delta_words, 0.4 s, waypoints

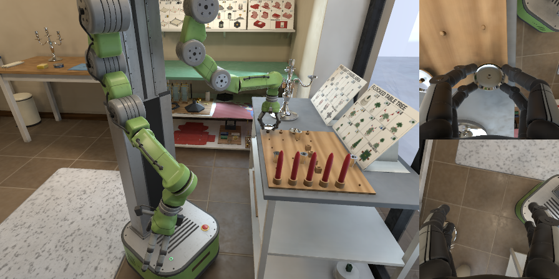R -179 667 512, -38 92 -13, -14 8 99, 126, tips 18 -74 147, 18 74 147, -18 74 147, -18 -74 147. L 315 611 1223, 1 100 0, -97 1 25, 39, tips 18 28 147, 18 -27 146, -18 -27 146, -18 27 146. Base. Camera 1379, 0 49 87, 100 1 0

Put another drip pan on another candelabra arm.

R right 0 tipaway 0t500500500i500500500m500500500r500500500 L right 7 up 140 away 61 tipaway 0 close 15t500494499i500510498m500509498r500492498 B500500500
